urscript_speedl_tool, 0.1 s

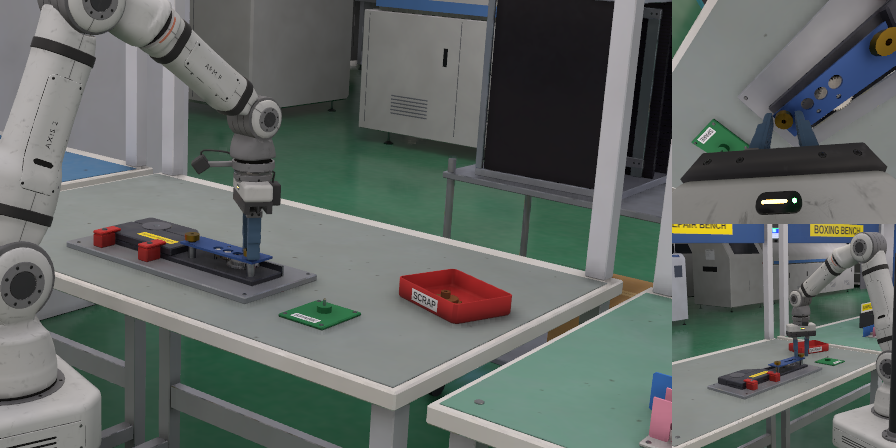R -117 523 1798, 0 100 -1, -25 1 97, 31. Camera 592, 1 25 97, 100 -5 0

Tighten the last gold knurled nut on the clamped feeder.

speedl(in_tool([-0.003, 0.001, -0.004, 0.02, -0.03, -2.11]), a=5)
rq_move(183)
